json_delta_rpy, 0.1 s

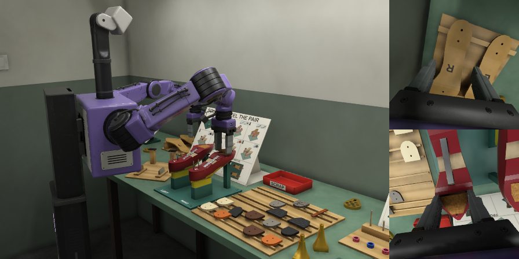R 484 -92 178, -1 0 -100, -27 96 0, 51. L 621 514 88, 0 0 -100, -93 -37 0, 68. Base. Camera -201 -1443 621, 37 90 -23, 92 -39 -3

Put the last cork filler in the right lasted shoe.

{"right": {"position": {"x": -0.3, "y": -0.3, "z": -2.3}, "grip": 0.50}}
